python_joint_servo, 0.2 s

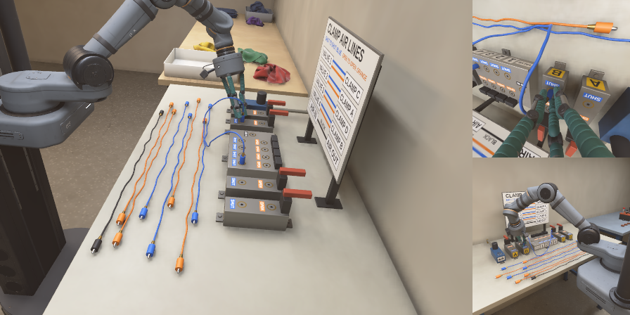R joints -13 -26 40 84 -51 67 -13, 640 207 895, 33 -32 -89, -71 54 -46, 18. Torso joints 685. Base. Camera 603 -795 1362, 3 84 -54, 100 2 10
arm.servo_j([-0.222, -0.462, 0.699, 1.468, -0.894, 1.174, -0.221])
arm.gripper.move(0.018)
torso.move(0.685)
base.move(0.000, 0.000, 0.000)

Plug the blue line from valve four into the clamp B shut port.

arm.servo_j([-0.223, -0.463, 0.696, 1.471, -0.896, 1.178, -0.219])
arm.gripper.move(0.013)
